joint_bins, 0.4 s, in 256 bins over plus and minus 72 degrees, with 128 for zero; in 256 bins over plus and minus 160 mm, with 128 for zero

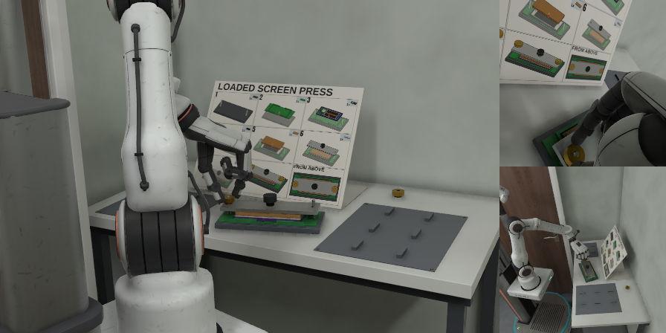R joints -50 4 120 -67 69 89, 473 272 67, 5 -3 -100, 86 -50 6, 8, tips 14 45 177, 28 85 179, 10 63 98, -14 59 89, -30 58 79. Torso joints 433. Base. Camera -497 -710 519, 70 66 -27, 68 -73 -3

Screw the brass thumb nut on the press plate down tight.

128 128 128 128 128 128 30 125 113 130 127 143 131 128 128 128 128 128 128 128 128 128 128 128 128 128
